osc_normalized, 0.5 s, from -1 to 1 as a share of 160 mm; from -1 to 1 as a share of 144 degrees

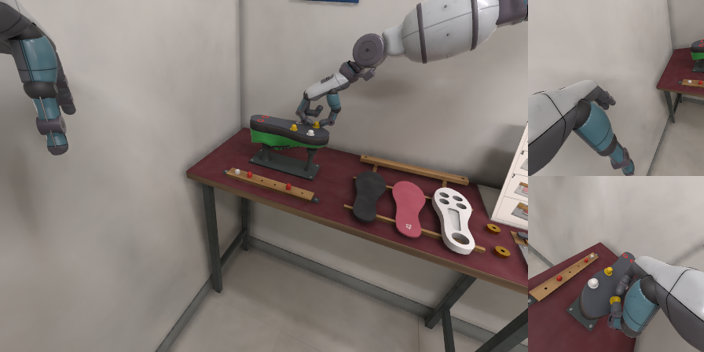R 663 -353 160, -1 -1 -100, 71 71 -2, 7, tips 24 39 134, 27 78 136, 9 54 92. L 537 270 336, 0 0 -100, -100 0 0, 119, tips 21 13 152, 30 -130 154, 6 -130 154. Base. Camera 86 195 497, 69 -43 -58, -50 -86 4

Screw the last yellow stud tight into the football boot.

[0.001, 0.016, -0.002, 0.002, 0.003, 0.254, 0.88, 0.000, 0.000, 0.000, 0.000, 0.000, 0.000, 0.000, 0.000, 0.000, 0.000, 0.000, 0.000, 0.000, 0.000, 0.000, -1.00, 0.000, 0.000, 0.000, 0.000, 0.000, 0.000, 0.000, 0.000, 0.000, 0.000, 0.000, 0.000]
